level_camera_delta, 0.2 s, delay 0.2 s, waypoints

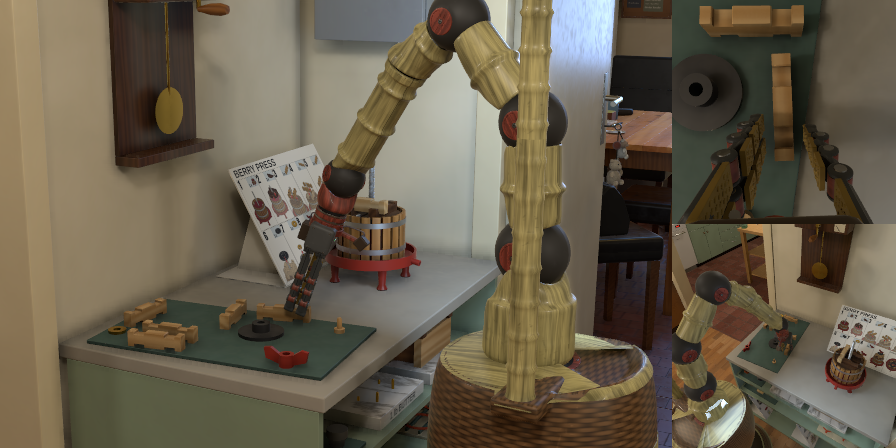R -71 662 2058, -32 94 7, 20 0 98, 39. Base. Camera 715, 0 24 97, 100 0 0

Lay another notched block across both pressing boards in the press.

R499505500500501501461 B500500500
